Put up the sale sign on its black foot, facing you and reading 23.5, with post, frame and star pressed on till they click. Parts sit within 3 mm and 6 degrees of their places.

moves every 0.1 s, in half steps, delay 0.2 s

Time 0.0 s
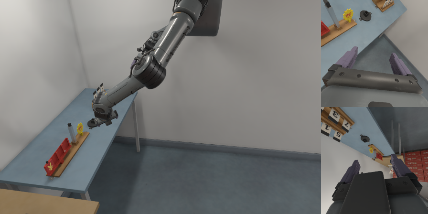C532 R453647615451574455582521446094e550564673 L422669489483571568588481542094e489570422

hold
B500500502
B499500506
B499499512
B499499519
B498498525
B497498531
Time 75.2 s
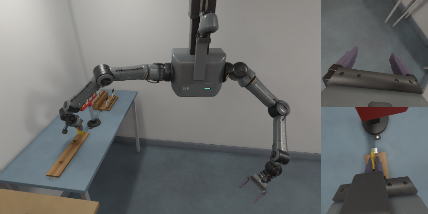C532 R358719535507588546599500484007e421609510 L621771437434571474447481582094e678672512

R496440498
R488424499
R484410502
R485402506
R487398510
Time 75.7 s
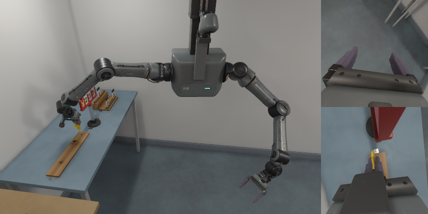C532 R356704535507589546599500485007e423600510 L621770437434571474447481582094e678672512

R491398513
R498398514
R502398514
R506398513502502500500
R510400517
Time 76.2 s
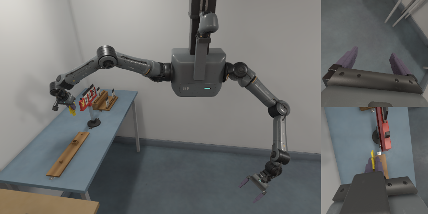C532 R354675538507589546599500485007e429585512 L621771437434571474447481582094e678672512

R521408526
R530420535e540446514
R530450533e527452529
R527476527e512464539
R527490525e506474538
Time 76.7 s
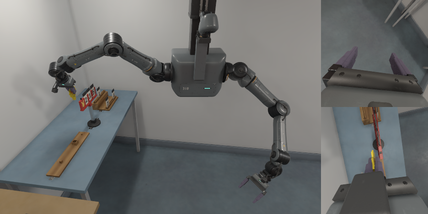C532 R359650545507588546599501484007e439570515 L621771437434571474447481582094e678672512

R525492523e504480538
R520498520e502486532
R513510513
R507514505
R502510500
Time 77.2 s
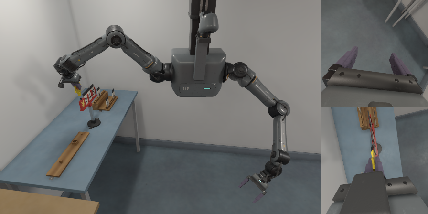C532 R365648551507588546599501484007e441562525 L621771437434571474447481582094e678672512

hold
R498502500
hold
hold
hold
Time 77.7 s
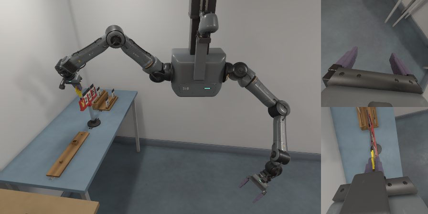C532 R366650551507588547599500484007e440562526 L621771437434571474447481582094e678672512

R498506500
R498514498498502500500
R498518498
R498520500
R500518500
R502516500
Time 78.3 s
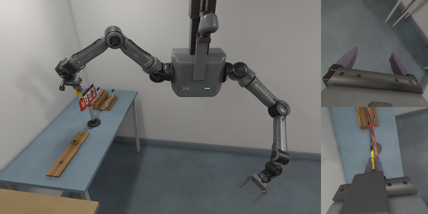C532 R366653551508589546599500483007e439563527 L621771437434571474447481582094e678672512

R500514500
R500512500
R500510500
R500516500
R502518500
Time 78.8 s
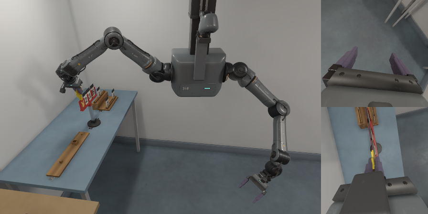C532 R365656551508588546598500483007e437564527 L621771437434571474447481582094e678672512

R502520502
R502522502
hold
hold
R502510502498498500500
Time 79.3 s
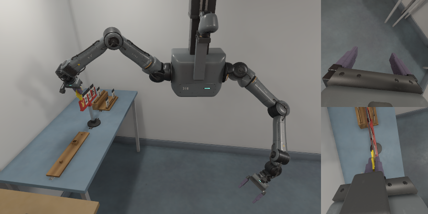C532 R365657551508588546598500483007e437565527 L620771437434571474447481582094e678672512

R502500502
R502496502
R500494500
hold
hold
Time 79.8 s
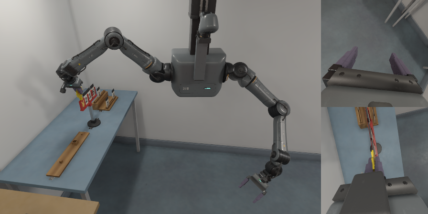C532 R366656551508589546599500483007e438564527 L621771437434571474447481582094e678672512

R498496500
R498500500500500500513
hold
hold
hold
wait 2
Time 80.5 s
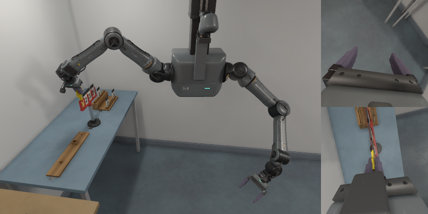C532 R366656551508588546599500483008e437564527 L621770437434571474447481582094e678672512

hold
hold
R500480500500500500540
R502456498500500500540
R509432493500500500540e521478508
R523420485500500500540e516476530
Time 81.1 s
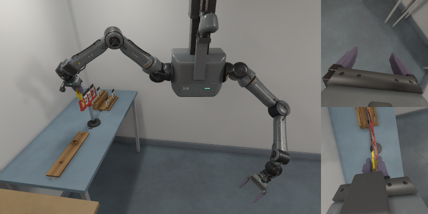C532 R366653551508589546599500483020e438564527 L621771437434571474447481582094e678672512

R551444466500500500540e508476553
R577476449500500500540e505480564
R586494446502500498540e506484558
R583502448502500498534e505490544
R564502459e503494528
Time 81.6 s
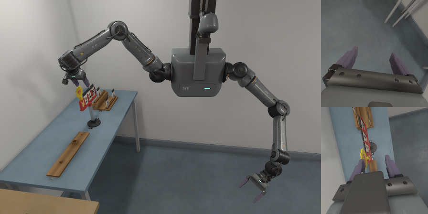C532 R376640544506589545599501484060e442557538 L621771437434571474447481582094e678672512

R539500473e500498514
R521500488
R508502495
hold
hold
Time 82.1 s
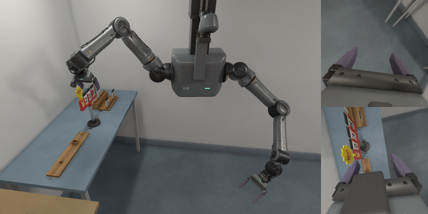C532 R391640535507589546599501484094e443555545 L621770437434571474447481582094e678672512

R502500500
hold
R500500500
hold
hold
hold
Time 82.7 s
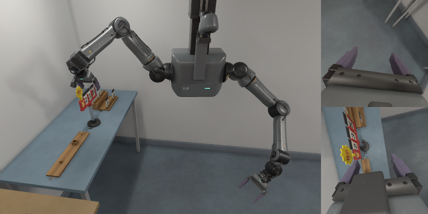C532 R391640535507589546599500484094e443555545 L621771437434571474447481582094e678672512

hold
hold
hold
hold
hold
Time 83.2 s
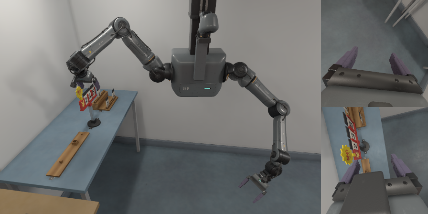C532 R391640535507589546599500484094e443555545 L621771437434571474447481582094e678672512

done
